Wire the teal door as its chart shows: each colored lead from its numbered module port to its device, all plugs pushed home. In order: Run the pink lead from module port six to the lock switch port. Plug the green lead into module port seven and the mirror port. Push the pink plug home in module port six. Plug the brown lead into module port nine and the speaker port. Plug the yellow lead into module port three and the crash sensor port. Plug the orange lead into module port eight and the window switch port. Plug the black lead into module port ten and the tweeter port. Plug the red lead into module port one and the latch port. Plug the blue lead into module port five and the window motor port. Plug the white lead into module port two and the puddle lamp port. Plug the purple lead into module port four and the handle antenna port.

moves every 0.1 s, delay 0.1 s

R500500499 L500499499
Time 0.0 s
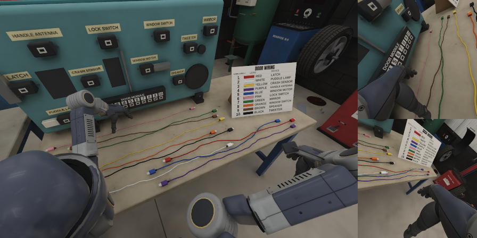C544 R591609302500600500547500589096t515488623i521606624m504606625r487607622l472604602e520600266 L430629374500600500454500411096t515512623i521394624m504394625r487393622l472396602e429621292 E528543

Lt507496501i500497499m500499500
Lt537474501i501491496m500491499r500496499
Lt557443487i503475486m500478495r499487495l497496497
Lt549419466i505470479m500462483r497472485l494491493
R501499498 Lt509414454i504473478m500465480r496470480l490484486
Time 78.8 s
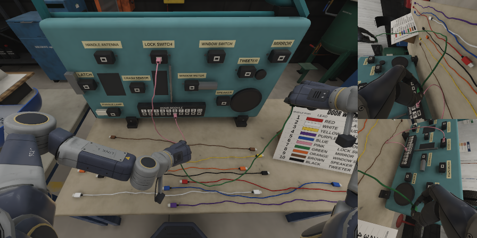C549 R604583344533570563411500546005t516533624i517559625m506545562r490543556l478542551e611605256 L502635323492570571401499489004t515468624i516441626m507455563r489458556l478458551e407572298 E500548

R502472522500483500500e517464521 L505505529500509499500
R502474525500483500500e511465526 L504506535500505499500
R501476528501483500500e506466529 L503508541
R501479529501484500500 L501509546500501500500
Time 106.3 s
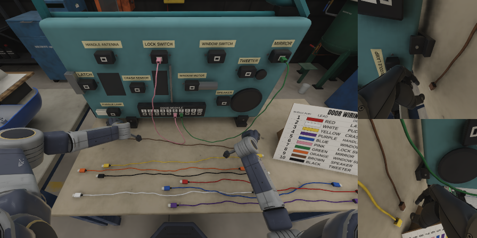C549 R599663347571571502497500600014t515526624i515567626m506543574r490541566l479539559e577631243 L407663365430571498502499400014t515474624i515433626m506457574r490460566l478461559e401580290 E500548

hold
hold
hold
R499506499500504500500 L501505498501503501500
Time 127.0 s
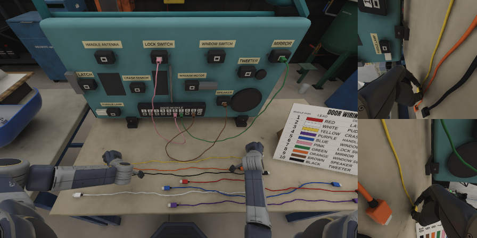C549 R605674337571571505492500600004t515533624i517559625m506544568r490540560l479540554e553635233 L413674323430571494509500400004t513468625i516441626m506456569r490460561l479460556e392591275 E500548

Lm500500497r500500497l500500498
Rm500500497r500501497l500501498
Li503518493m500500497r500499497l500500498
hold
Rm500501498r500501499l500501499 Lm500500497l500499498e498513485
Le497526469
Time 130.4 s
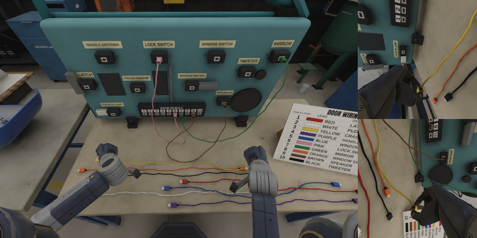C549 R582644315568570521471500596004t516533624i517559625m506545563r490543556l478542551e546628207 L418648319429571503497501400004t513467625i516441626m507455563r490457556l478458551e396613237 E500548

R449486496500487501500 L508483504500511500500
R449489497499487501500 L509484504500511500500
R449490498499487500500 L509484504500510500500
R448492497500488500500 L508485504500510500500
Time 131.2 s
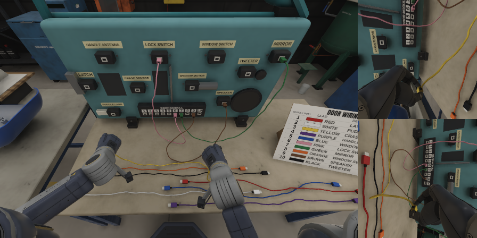C549 R536636314555570545437501577004t516533624i517559625m506545563r490543556l478542551e556629209 L425634324434571525465500406004t513467625i516441626m507455563r490457556l478458551e389604239 E500548

R448496499500486501500 L511484505500511500500
R448496500500485501500 L512484505501512500500
R449496500500484500500 L513484507501513500500
R450497500500484500500 L513483508500513500500
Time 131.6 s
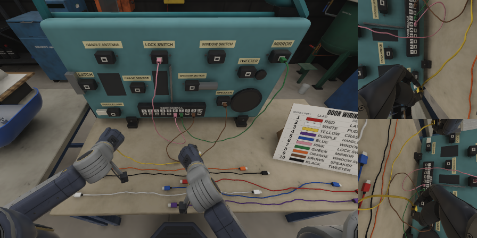C549 R513635315544570556421501562004t516533624i517559625m506545563r490543556l478542551e559634224 L430628327439570537449500414004t513467625i516441626m507455563r490457556l478458551e385598241 E500548

R451498501499483501500 L514483508500514500500
R454499503499482501500 L515483509500515500500
R458499505500481501500t503516495i501485495 L515483511500515500500
R463500506500480501500 L515483512500515500500
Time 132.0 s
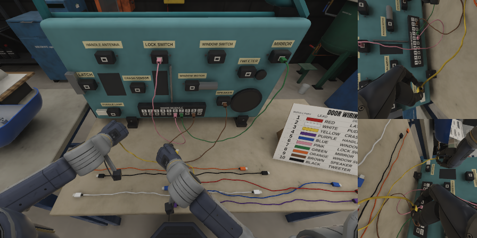C549 R491634317528571565408501539004t516533624i516560625m506545563r490543556l478542551e558635240 L437621332448571549431500427004t513467625i516441626m507455563r490457556l478458551e381590245 E500548

R469501508500481501500 L514483513500515500500
R475501512500481501500 L514484514500516500500
R480502515500482501500e502497524 L514485516501516500500
R484503519500485501500e503495526 L514486518501516499500
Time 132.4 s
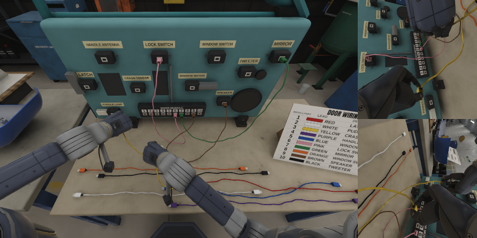C549 R478635322509571570401501511004t517534624i515560626m506545563r490543556l478542551e558634251 L443614339461570559416500445004t513467625i516441626m507455563r490457556l478458551e378578251 E500548

R487504524500488501500 L513486521500517500500
R490504531500492501500 L512486523500518500500
R493506536500496501500 L511487525500518500500e502457520
R495507542500498501500e500494515 L508488528500517500500e506467520
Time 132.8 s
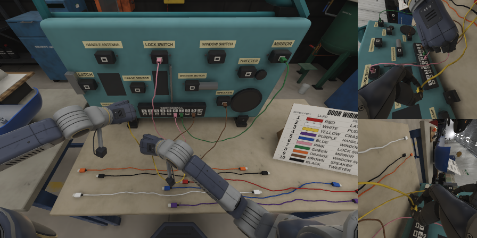C549 R473638335500571570400501499004t518534624i515560626m506545563r490543556l478542551e558630263 L449609350477570567405499469004t513467625i516441626m507455563r490457556l478458551e377561258 E500548

R497509546t500515495i503484494e498487532 L506489529500516499500e507491519
R498510549 L505491528500514499500e507512519
R501509551 L505493526500513500500e507522518
R500508547 L504494523501510500500e508521517
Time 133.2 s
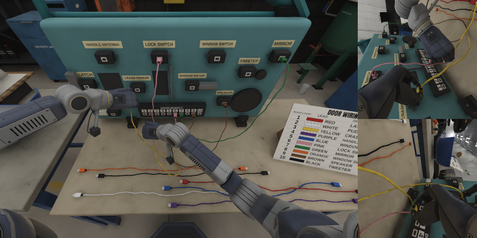C549 R471642356499571570400501498004t517534624i516560625m506545563r490543556l478542551e556623277 L451604363492571570401500490004t513467625i516441626m507455563r490457556l478458551e381561266 E500548

R500507541 L503495518501507500500e508516515
R501504530 L502496512500505500500e508510514
R501503518 L502498507500503500500
R501501508 L501498503
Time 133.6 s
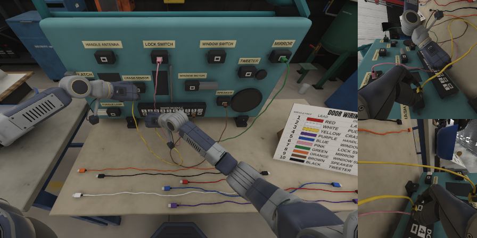C549 R471645370499571570400501498004t517534624i516560625m506545563r490543556l478542551e554617285 L452603369498570571400500498004t513467625i516441626m507455563r490457556l478458551e383566271 E500548

hold
hold
hold
R501500499
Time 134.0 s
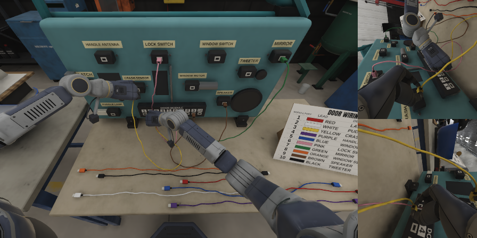C549 R471645371499571570400500498004t517534624i516560625m506545563r490543556l478542551e554617286 L452603370498570571400500498004t513467625i516441626m507455563r490457556l478458551e383566271 E500548

Rt500516495i503482494
hold
hold
hold
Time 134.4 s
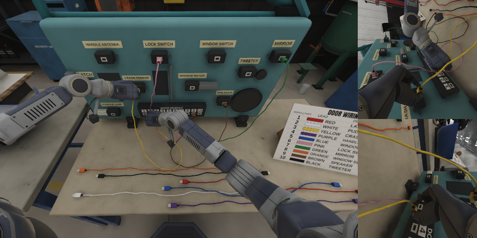C549 R471645371499571570400500498004t515533624i517559626m506545563r490543556l478542551e554617286 L452603370498570571400500498004t513467625i516441626m507455563r490457556l478458551e383566271 E500548

hold
hold
hold
hold
R500498501502501497500 L503499503499498498500
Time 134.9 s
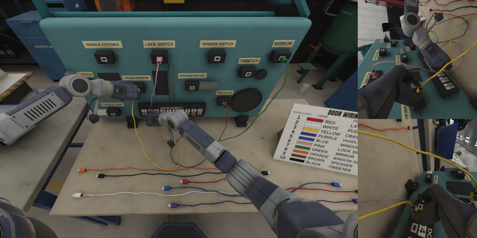C549 R471645371499571570400500498004t514533624i518559626m506545563r490543556l478542551e554617286 L452603370498570571400500498004t513467625i516441626m507455563r490457556l478458551e383566271 E500548

R500497504503502495500 L504500508498496497500
R500497506 L503500509499497498500
R501498508 L501499509
R501498509 L501499509
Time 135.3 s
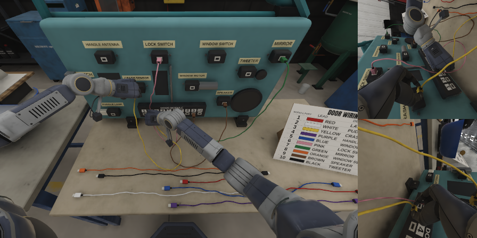C549 R471644373503569572400505500004t514533624i518559626m506545563r490543556l478542551e552615288 L452603373498572570400503494004t513467625i516441626m507455563r490457556l478458551e385567274 E500548

R500499508 L501499508
R500499507 L501499507
R501499506 L501498506
R501498504 L500499505
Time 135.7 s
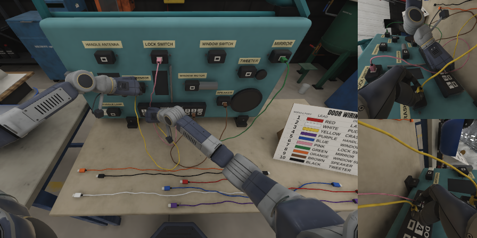C549 R470644377503569572400505500004t515533624i518559626m506545563r490543556l478542551e551613290 L453603377498572570400503494004t514468625i516441626m507455563r490457556l478458551e387568277 E500548

L500500504
R502500503
hold
hold
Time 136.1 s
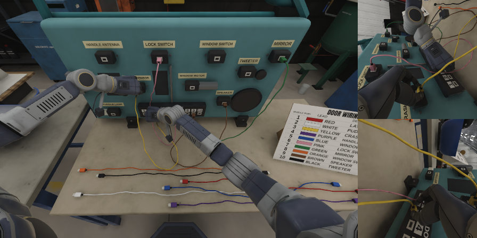C549 R470644378503570572400505500004t516533624i518559626m506545563r490543556l478542551e551613291 L452603378498572570400503494004t514468625i516441626m507455563r490457556l478458551e387568278 E500548

R503500503500498503500t502521493i502479491 L500499503499501501500t502477492i504521492
R504499505499497506500t503529488i504471486 L499498504498503502500t503468487i506529486e504495507
R505499507500498505500t503531487i504470485 L499498506498503502500t503467486i505530485
R504499509 L499500508
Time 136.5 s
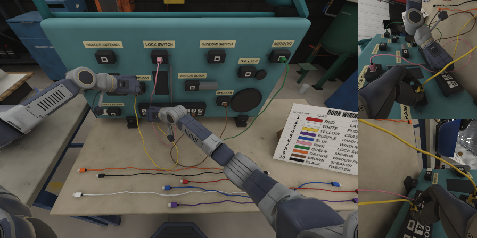C549 R470644378497570571400500497004t516533624i517559626m506545563r490543556l478542551e552613291 L452603378499573568400502497003t515467625i517442626m507455563r490457556l478458551e388567280 E500548

R504500509i506470485 L498500510
R504500510 L498501511
R504500511 L498501512
R504500511
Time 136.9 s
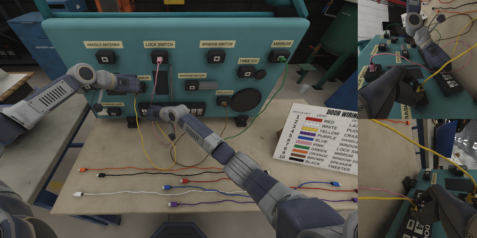C549 R470644380496570571400499496003t517533624i516559625m506545563r490543556l478542551e552612293 L452603381499574567400501498003t515467625i516442626m507455563r490457556l478458551e389567283 E500548

R505501510501501499500 L498501509501499501500
R505501510501501498500 L498501509501499502500
hold
R504501510501501502500 L498501509501499499500t501468486
